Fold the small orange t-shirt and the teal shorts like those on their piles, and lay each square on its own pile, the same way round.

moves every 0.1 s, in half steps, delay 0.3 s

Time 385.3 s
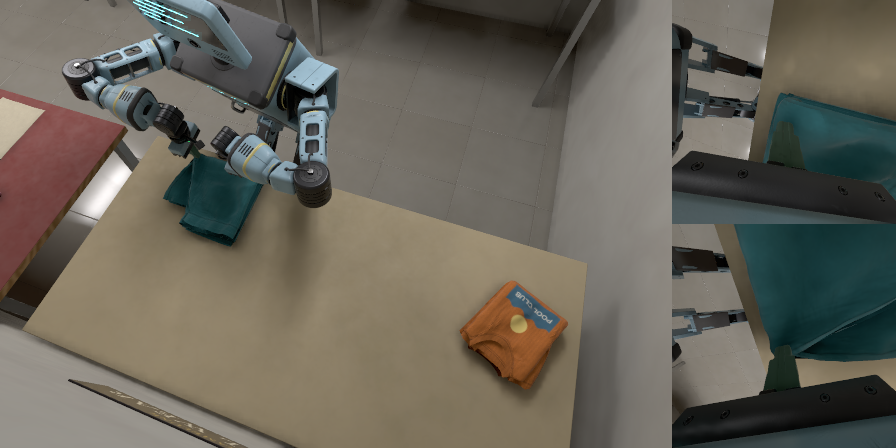C563 R365791463505599513467514407000e294726489 L413791446508597521467523408000e473729392

R500510500 L500512500
R500512500e502500498 L500510500
R500512500 L500510500e498500500
R500510500 L500512500e498500500
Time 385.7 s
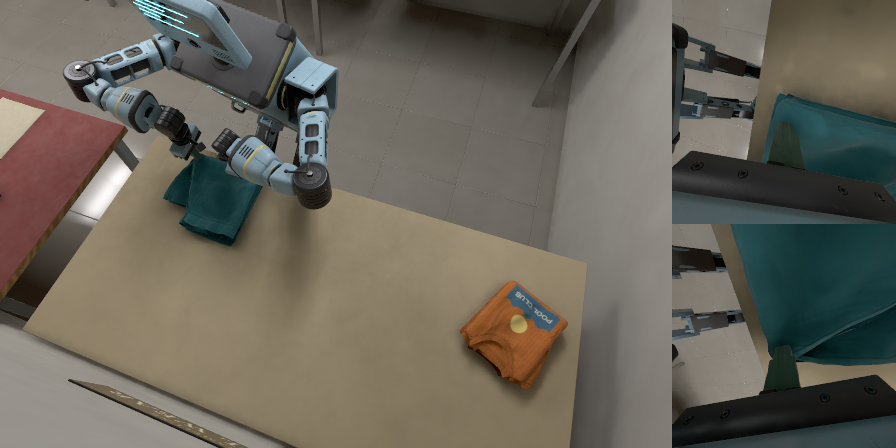C563 R365793463505599513467514407000e294728489 L413793446508597521467523408000e473731392

R500510500 L500510500
R500510500 L500510500
R500512500 L500512498
R500512500 L500512498
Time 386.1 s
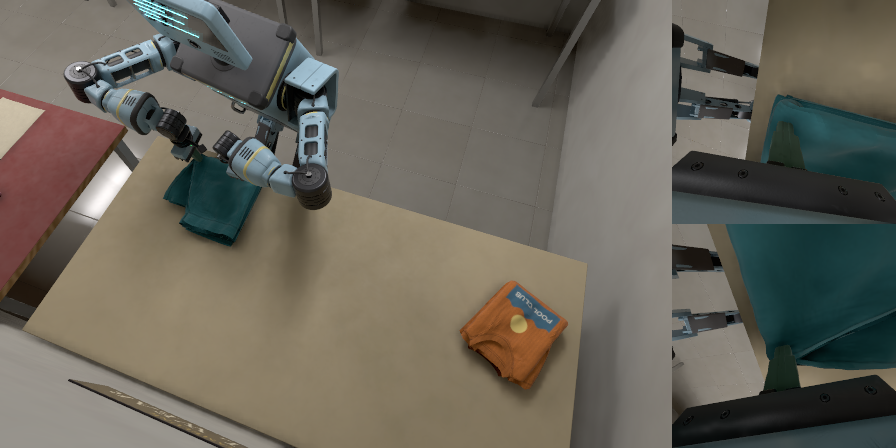C563 R365795463505599513467514407000e294729488 L413795446508597521467523408000e473731392

R500512500 L500512500
R500510500 L500510500
R500510500 L500510500
R500512498 L500512500
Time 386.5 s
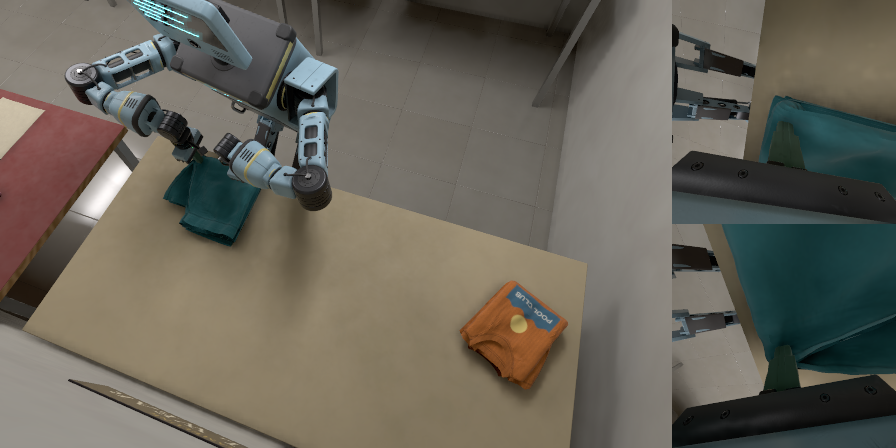C563 R365798463505599513467514407000e294730488 L413798446508597521467523408000e473733392

R498512498 L500512500500498500500
R498512500 L500512500
R500512500 L500512500
R500510500 L500510500
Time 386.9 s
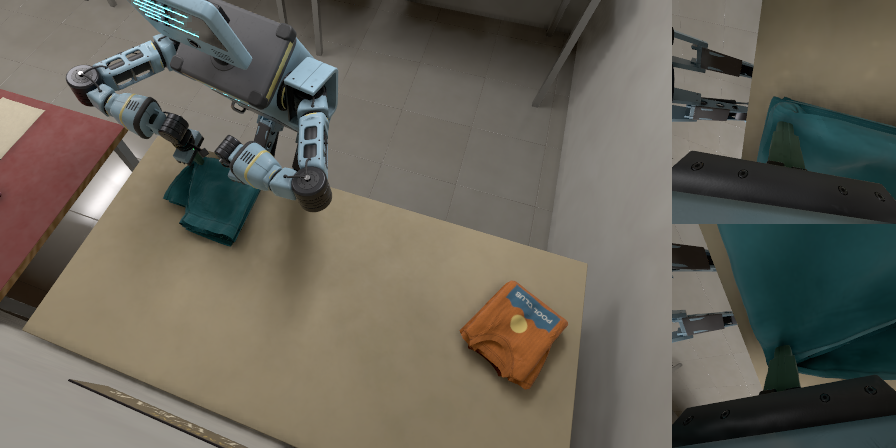C563 R365801463505599513467514407000e294732488 L413801446508597521467523408000e472734392

R500498500 L500498500
hold
hold
hold
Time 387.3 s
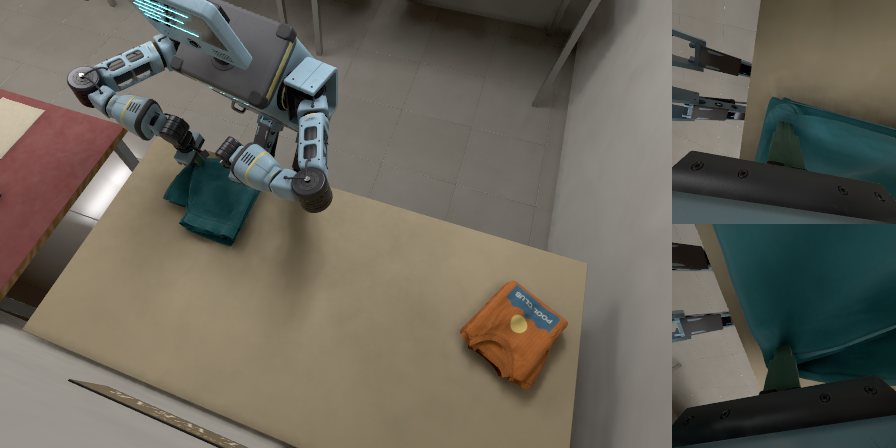C563 R365802463505599513467514407000e294733488 L413802446507597521468523408000e472736392

L500502500
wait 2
R500502500
R500504500 L500504502
hold
L502502500
R500502500
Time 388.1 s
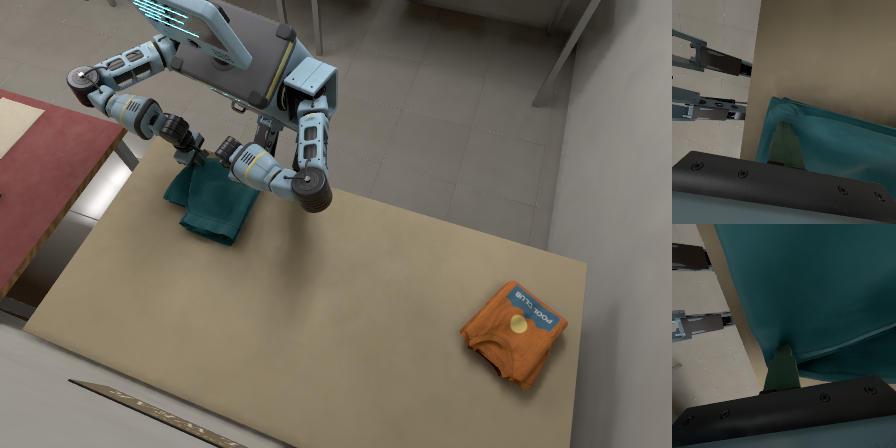C563 R365802463505599513467514407000e294733488 L413801446507597521468523408000e472735392

R500504500
L500504500
hold
hold
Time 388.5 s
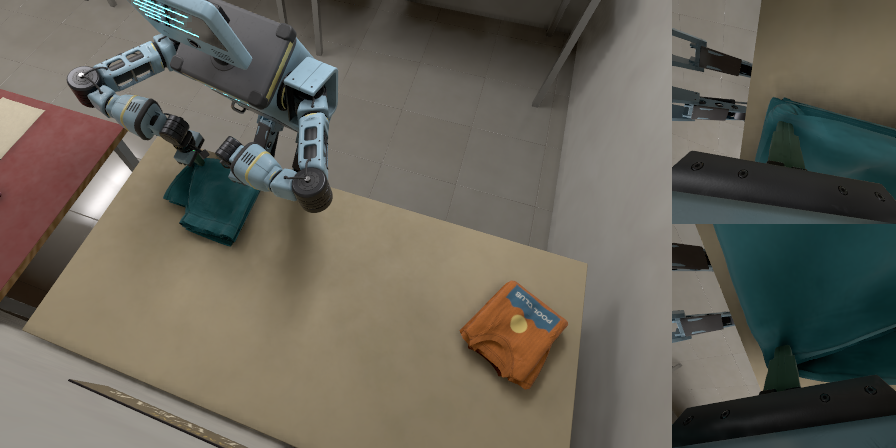C563 R365802463505599513467514407000e294733488 L413802446507597521468523408000e472735392

R500504502
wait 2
R500500500 L500502502
R500488498 L500490500
R500474496 L500474498
R498452494 L498454498
R498436496500500502510 L498440496498502500510
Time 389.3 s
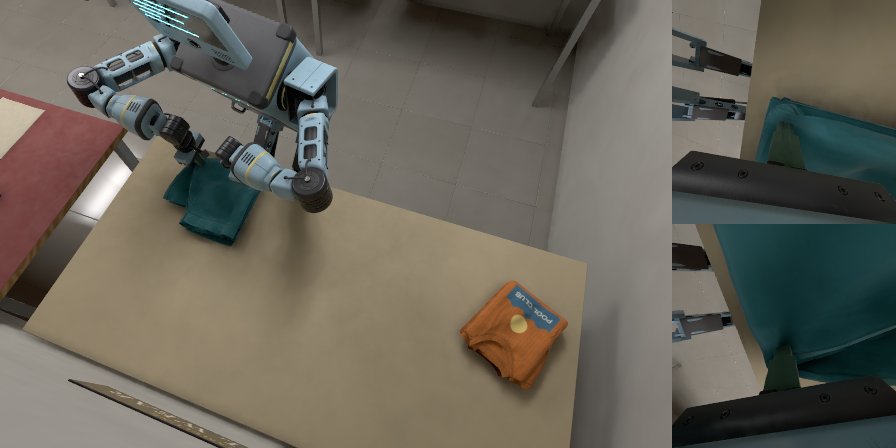C563 R365802463505599513467514407000e294733488 L413802446507597521468523408000e472736392

R496432498500500502508 L500434494496500500508
R494432498498498502515 L500432490494500500518
R488434500494498502500e494456520 L500434484492500502500e512450510
R484436502492498502524e492458526 L500436478488498504521
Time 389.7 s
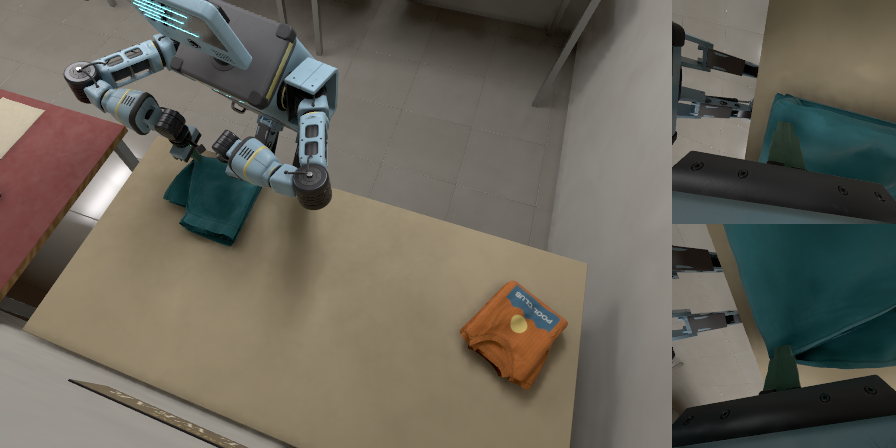C563 R365792462504599513467514407004e294728489 L413792445507598521467522408002e473730392

R478436502492498502500e491464530 L502436474486498504500
R476438500492498502510e491466532 L502438472486498504510
R474438500492498502500 L501438468488498504500
R474440500494498502508 L503440468490498502508
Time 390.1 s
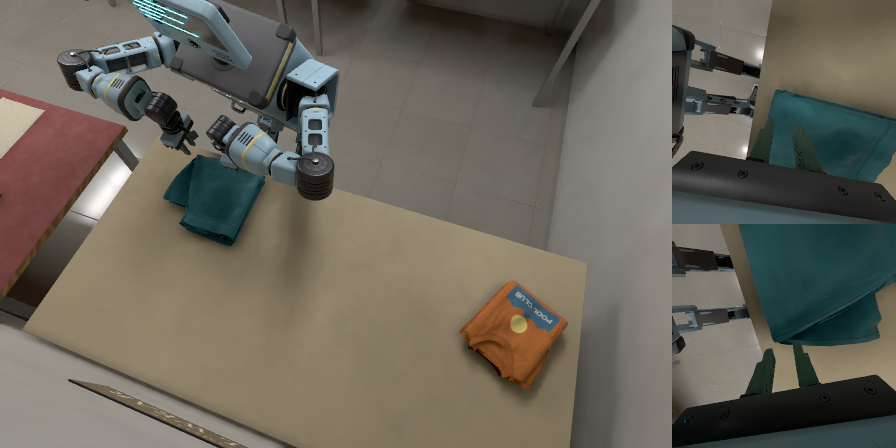C563 R362778462503600509468509406031e293719493 L413778442505599514468515406031e476720394

R474444500496498502500 L501444470490498502500
R478452502496498502503 L502452474492498502503
R484464502496498502500 L502464480494498502500
R488476500 L502476486496500502500
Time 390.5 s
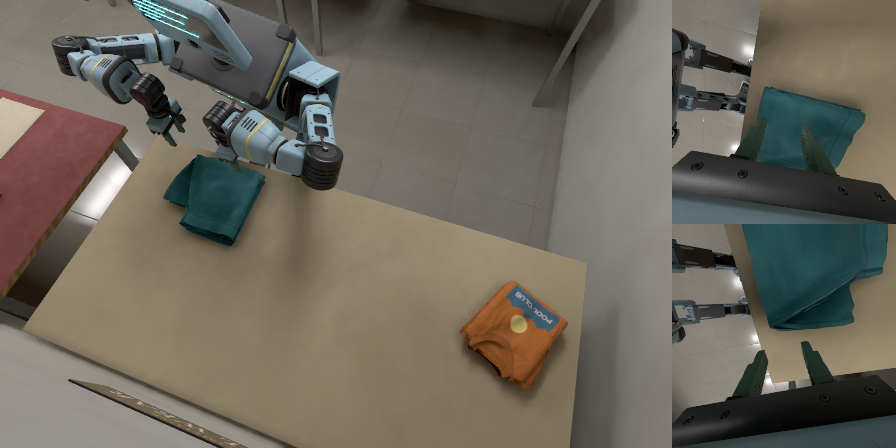C563 R357764462501600503469503405049e291712500 L413764435502600505469505405049e480713397

R494488500 L500488492
hold
hold
hold
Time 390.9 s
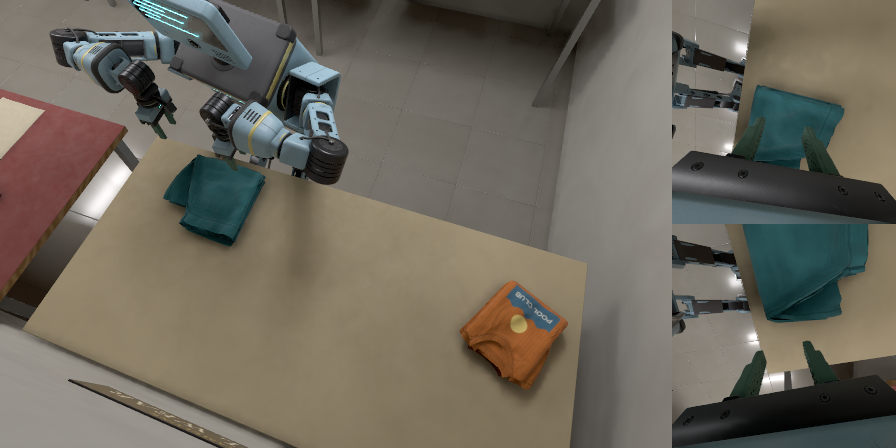C563 R353755462500600501470501404052e290710504 L413755431500600500470500405052e483710398

hold
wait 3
R498496500498500500508 L504494498500500500508
R494490502498500500524 L508488498500500500524
R492482504 L512482496
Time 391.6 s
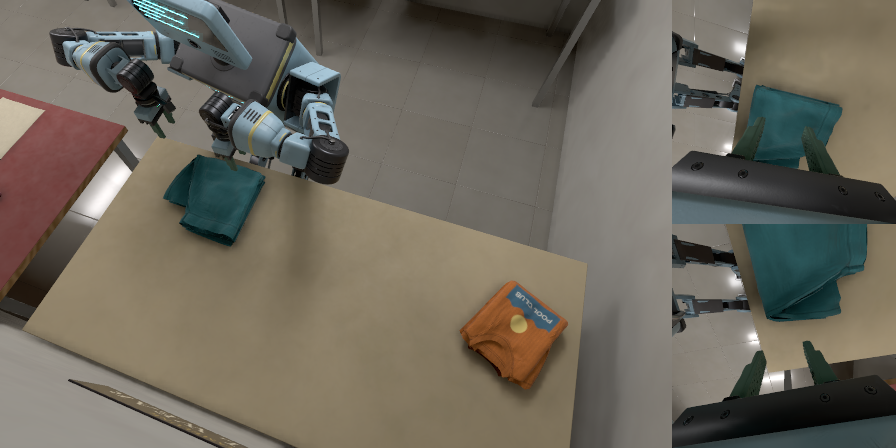C563 R353755462500600501470501405052e290709504 L413755430500600500470500405052e483710398

R490476504500500500518 L516478494500500500519
R488474502 L518474494
R488474502500500500515e500486514 L518474494498500500515e520488510
R490476504 L516478494e518488510
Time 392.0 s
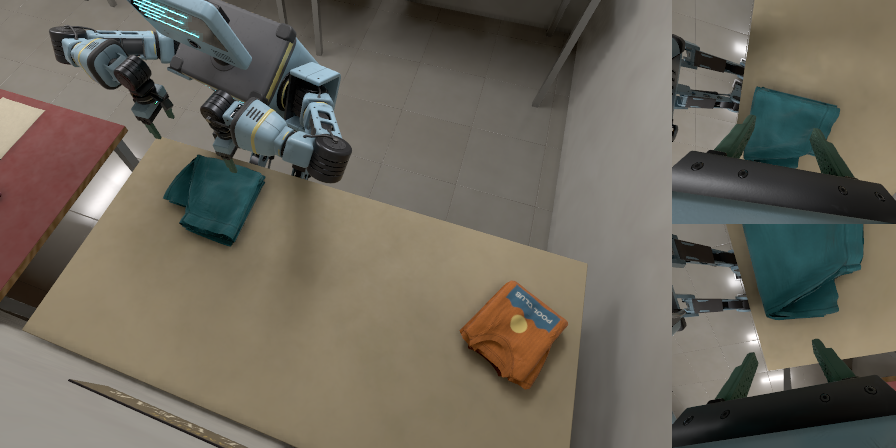C563 R351752463500600500470500405083e289709506 L415752429500600500470500405083e485709399

R492480504500500500505 L514480496500500500505
R492484502 L510484496
R494490500 L508490496
R498496500
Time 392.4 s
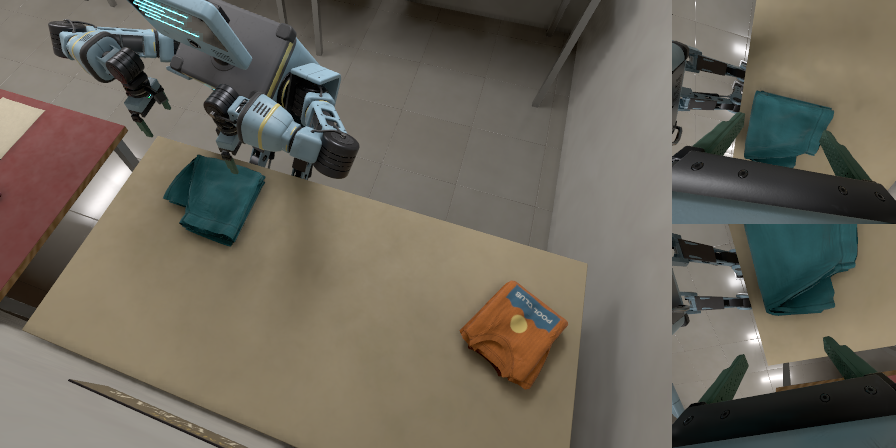C563 R349747463500600500470500405110e289706509 L419747428500600499470499405110e489707401

hold
hold
R500500500 B497500500
B487500500
B473500500
